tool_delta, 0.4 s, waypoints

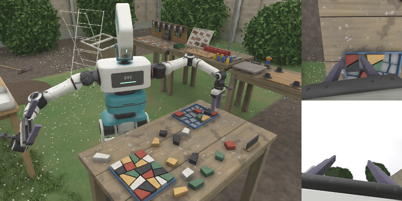R -495 512 831, 56 -81 -15, 36 40 -84, 128. L 483 803 1404, 0 100 0, -67 0 -74, 68. Base. Camera 873, 1 47 88, 100 -1 0

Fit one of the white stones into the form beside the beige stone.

R368506489488447525500 L500500500
